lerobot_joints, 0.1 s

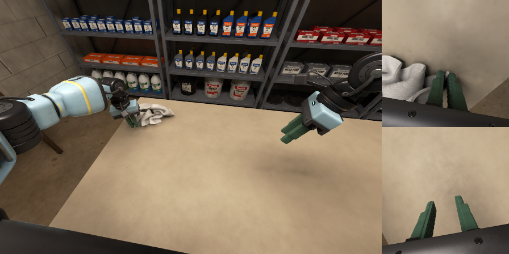R joints 110 53 -76 102 -77 85 -21, 504 -221 1014, 1 35 -94, 94 -32 -12, 34. L joints 105 37 -96 52 -83 72 -143, 642 356 834, 5 -11 -99, -38 92 -12, 8. Torso joints 427. Base. Head 8 46. Camera 182 12 1338, 69 10 -72, 15 -99 0
{"right_j1.pos": 110.4, "right_j2.pos": 53.0, "right_j3.pos": -76.4, "right_j4.pos": 101.9, "right_j5.pos": -76.9, "right_j6.pos": 84.8, "right_j7.pos": -20.6, "right_grip.pos": 31, "left_j1.pos": 105.4, "left_j2.pos": 37.0, "left_j3.pos": -96.5, "left_j4.pos": 52.3, "left_j5.pos": -83.0, "left_j6.pos": 72.0, "left_j7.pos": -143.3, "left_grip.pos": 7, "t1.pos": 427.3, "forward.pos": 0.0, "left.pos": 0.0, "turn_left.pos": 0.0, "pan.pos": 8.5, "tilt.pos": 45.8}

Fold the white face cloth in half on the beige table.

{"right_j1.pos": 110.4, "right_j2.pos": 53.0, "right_j3.pos": -76.4, "right_j4.pos": 101.8, "right_j5.pos": -76.9, "right_j6.pos": 84.8, "right_j7.pos": -20.7, "right_grip.pos": 31, "left_j1.pos": 105.2, "left_j2.pos": 36.8, "left_j3.pos": -96.5, "left_j4.pos": 52.1, "left_j5.pos": -83.1, "left_j6.pos": 71.9, "left_j7.pos": -143.3, "left_grip.pos": 5, "t1.pos": 427.1, "forward.pos": 0.0, "left.pos": -0.1, "turn_left.pos": 0.0, "pan.pos": 8.5, "tilt.pos": 45.9}
